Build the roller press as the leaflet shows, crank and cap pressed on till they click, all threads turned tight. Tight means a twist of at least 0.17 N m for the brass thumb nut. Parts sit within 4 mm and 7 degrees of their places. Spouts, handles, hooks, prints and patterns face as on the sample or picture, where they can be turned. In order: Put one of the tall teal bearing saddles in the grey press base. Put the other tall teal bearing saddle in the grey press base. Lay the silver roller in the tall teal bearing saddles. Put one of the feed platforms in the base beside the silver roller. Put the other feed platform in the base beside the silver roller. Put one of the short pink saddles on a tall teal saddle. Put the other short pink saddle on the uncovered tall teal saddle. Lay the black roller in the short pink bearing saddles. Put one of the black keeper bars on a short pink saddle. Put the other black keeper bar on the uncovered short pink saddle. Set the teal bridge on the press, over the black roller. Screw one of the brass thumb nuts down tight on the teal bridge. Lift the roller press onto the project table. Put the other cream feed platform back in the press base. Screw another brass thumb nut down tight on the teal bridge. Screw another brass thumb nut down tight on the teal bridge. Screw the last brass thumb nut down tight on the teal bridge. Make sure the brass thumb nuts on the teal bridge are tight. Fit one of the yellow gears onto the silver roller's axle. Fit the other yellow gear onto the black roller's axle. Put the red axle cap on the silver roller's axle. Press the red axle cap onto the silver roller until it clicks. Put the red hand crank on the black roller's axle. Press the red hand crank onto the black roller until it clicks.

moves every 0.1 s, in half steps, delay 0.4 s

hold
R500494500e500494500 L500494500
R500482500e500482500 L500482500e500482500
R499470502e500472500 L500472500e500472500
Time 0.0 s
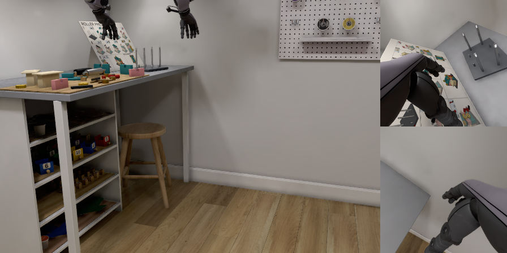C514 R492500804500600500535500594096t515488623i526605624m505606625r484606622l460602603e507408715 L391500758500600500465500407096t515512623i526395624m505394625r484394622l460398603e348432664

R500472500e500474500 L500474500e503472499
R501484498e500484500 L500484500
R496500498e501498503 L498500499
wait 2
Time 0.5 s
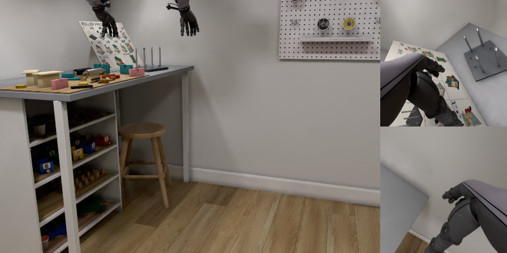C514 R492496804500600500535500594096t515488623i526605624m505606625r484606622l460602603e507404715 L391496758500600500465500406096t515512623i526395624m505394625r484394622l460398603e347429665

R500502500 L500500500
hold
hold
Rr500498500
Rr502475500l502490504
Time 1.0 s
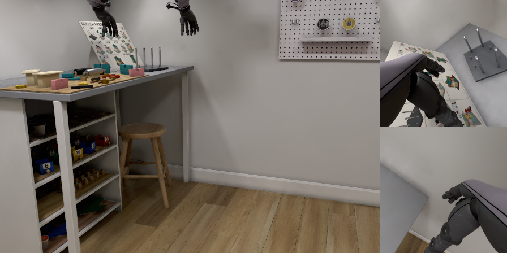C514 R492496804500600500535500594096t515488623i526605624m505606625r484606622l460602603e507403715 L391496758500600500465500406096t515512623i526395624m505394625r484394622l460398603e348428664

Rr505445484l508461504
Rr504442458l512440482
Rr502465447l509451455
Rr500489467l504479458
hold
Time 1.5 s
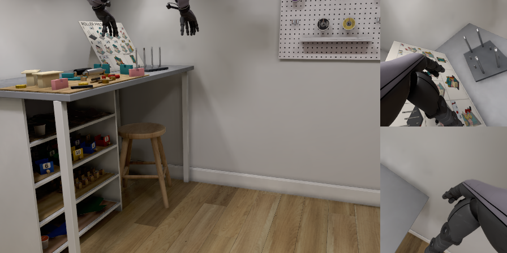C514 R492496804500600500535500594096t515488623i526605624m505606625r486588622l462594607e507404714 L391496758500600500465500406096t515512623i526395624m505394625r484394622l460398603e348428664

Rr500500495l500499494
Rl500500496
R503502504503500499500
R509504509508500497500
R518506518517498497500
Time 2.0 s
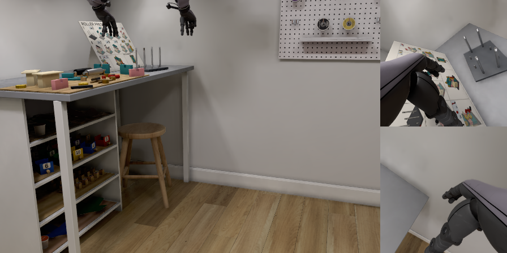C514 R492496804500600500535500594096t515488623i526605624m505606625r489540570l473538563e507404714 L391496758500600500465500406096t515512623i526395624m505394625r484394622l460398603e348428664

R529508528524496496500
R539510530529494494500
R544512528538492492500e510550471
R548506526543488490500e510554467
R548506515546484487500e509570451
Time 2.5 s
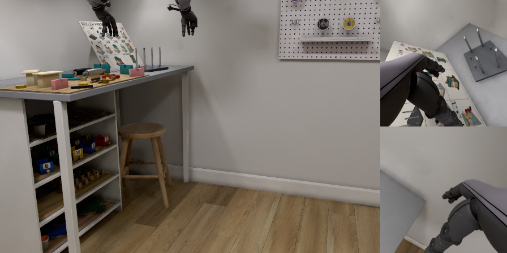C514 R495496808502600509534491594096t515488623i526605624m505606625r489540566l473538560e508406713 L391496758500600500465500406096t515512623i526395624m505394625r484394622l460398603e348428664

R545506500547478485500e506580438
R538508481544470484500e507584428
R531508460540464482500e505582418
R520512432534458481500e501580407
R508522406524452478500e499574397
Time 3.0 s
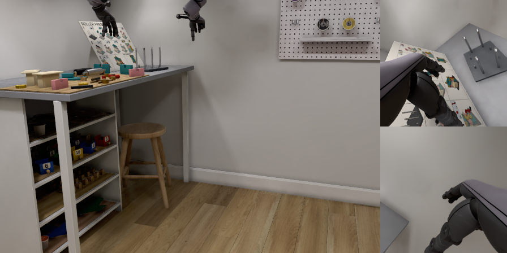C514 R507498815507589544522455587096t515488623i526605624m505606625r489540566l473538560e510420705 L391496758500600500465500407096t515512623i526395624m505394625r484394622l460398603e348428664

R498534381514446476500e498568390
R491546360503442475500
R491554337493440474500
R495560321481442475500
R501560313470446474500
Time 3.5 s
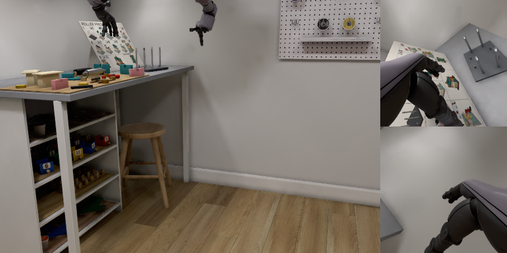C514 R513501800498572570481431570096t515488623i526605624m505606625r489540566l473538560e511441683 L391496758500600500465500407096t515512623i526395624m505394625r484394622l460398603e348428664

R507554314464452473500
R515548311459458475500
R522536315456464476500
R528522331456470476500
R529512351459476480500
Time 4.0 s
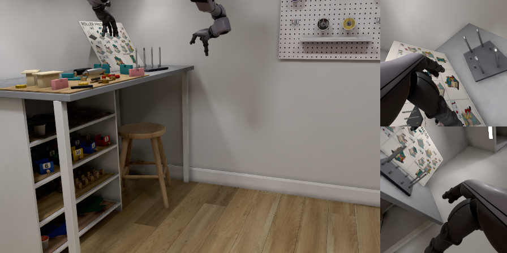C514 R511516754483583553433451556096t515488623i526605624m505606625r489540566l473538560e511453652 L391496758500600500465500406096t515512623i526395624m505394625r484394622l460398603e348428664

R526504375464482482500
R525498399470488485500
R517494428478492489500
R510496456486494493500
R504498482
